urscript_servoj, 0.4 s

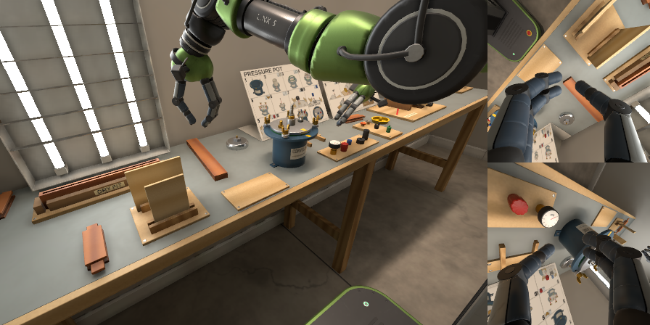R joints 10 -13 98 10 -63 -120, 429 -168 134, 12 68 -72, -47 68 56, 41, tips 0 -30 146, 12 28 147, -12 28 147. L joints 11 -6 114 -20 -73 -149, 463 333 243, 0 0 -100, 75 67 0, 19, tips 0 18 145, 12 -18 147, -12 -17 147. Torso joints 835. Base. Camera -44 535 428, 73 -46 -50, -55 -83 -4
servoj([0.1781, -0.2214, 1.7055, 0.1746, -1.1013, -2.0956]) # right
rq_move(173) # right
set_thumb([0.000, -0.030, 0.146]) # right
set_index([0.012, 0.028, 0.147]) # right
set_middle([-0.012, 0.028, 0.147]) # right
servoj([0.1950, -0.1077, 1.9822, -0.3519, -1.2664, -2.6082]) # left
rq_move(217) # left
set_thumb([0.000, 0.018, 0.145]) # left
set_index([0.012, -0.018, 0.147]) # left
set_middle([-0.012, -0.017, 0.147]) # left
set_torso([0.835])
set_base([0.000, 0.000, 0.0000])

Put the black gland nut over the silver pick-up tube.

servoj([0.2080, -0.1875, 1.5828, -0.1654, -0.8368, -2.5979]) # right
set_middle([-0.012, 0.029, 0.147]) # right
set_base([0.000, 0.000, 0.0001])
